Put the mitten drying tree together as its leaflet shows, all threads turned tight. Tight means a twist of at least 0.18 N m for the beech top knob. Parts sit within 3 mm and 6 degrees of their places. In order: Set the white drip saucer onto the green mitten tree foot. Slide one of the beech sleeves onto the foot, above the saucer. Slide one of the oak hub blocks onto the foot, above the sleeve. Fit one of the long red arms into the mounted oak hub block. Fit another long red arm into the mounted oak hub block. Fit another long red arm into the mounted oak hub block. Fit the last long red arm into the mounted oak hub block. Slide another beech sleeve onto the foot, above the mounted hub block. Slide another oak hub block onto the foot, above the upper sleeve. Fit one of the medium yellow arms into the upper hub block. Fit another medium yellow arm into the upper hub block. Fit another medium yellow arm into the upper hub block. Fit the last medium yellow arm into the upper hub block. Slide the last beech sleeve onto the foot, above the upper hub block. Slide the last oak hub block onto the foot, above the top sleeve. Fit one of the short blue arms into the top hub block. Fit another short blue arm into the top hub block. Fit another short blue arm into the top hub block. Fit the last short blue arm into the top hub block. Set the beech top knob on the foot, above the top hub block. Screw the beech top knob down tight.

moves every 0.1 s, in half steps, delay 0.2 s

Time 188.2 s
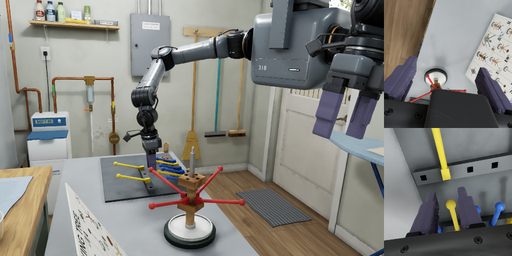C514 R465619529508600503468500595031e470508587 L567534371484599499416486447094e644456403

hold
R484506494
R468512487500502500500
R455518482
R449524483
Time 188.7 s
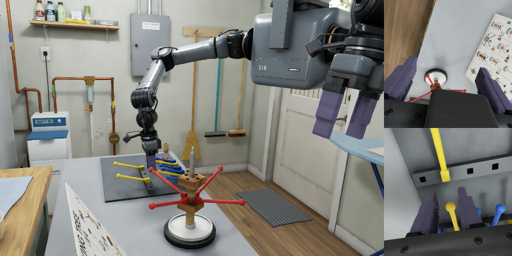C514 R463620529508600503468500595031e470509585 L567534371484599499416486448094e644456403

R457530486
R472534490
R488532497
R497526499
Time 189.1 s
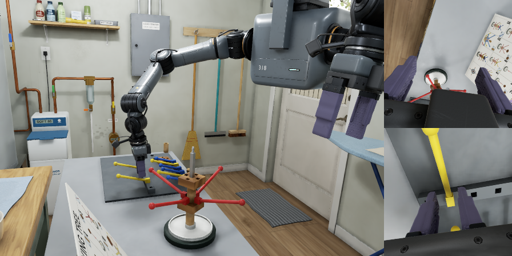C514 R453625525508600503468500595031e470513577 L567534371484599499416486448094e644456403

R500516500
R500506500
hold
R501500502500500500469
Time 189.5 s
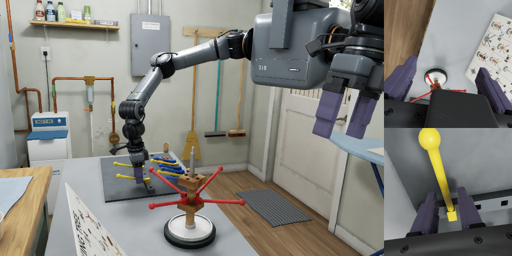C514 R452630525508600503468500595031e471515575 L567534371484599499416486448094e644456403

hold
R500500500
hold
hold
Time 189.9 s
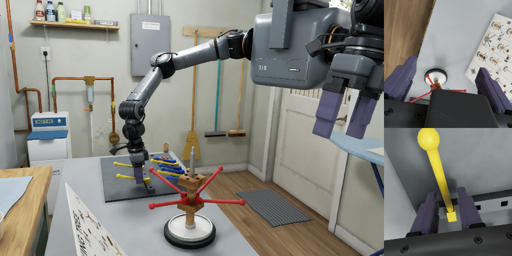C514 R452630525508600503468500595026e471515575 L567534371484599499416486448094e644456403

hold
hold
hold
R500488500
R497474499
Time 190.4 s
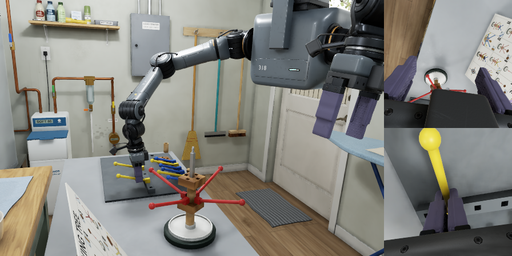C514 R452630525508600503468500595008e471515575 L567534371484599499416486448094e644456403

R497466499
R497466499e495478509
R497454497500502500500e493472509
R498438490500504500500e493464514
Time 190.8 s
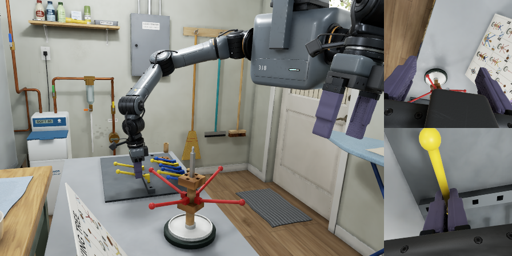C514 R452624525508600503468500595008e470511578 L567534371484599499416486448094e644456403

R506428467500512500500
R515426444500520500500
R523428423501524502500
R525434417501528502500
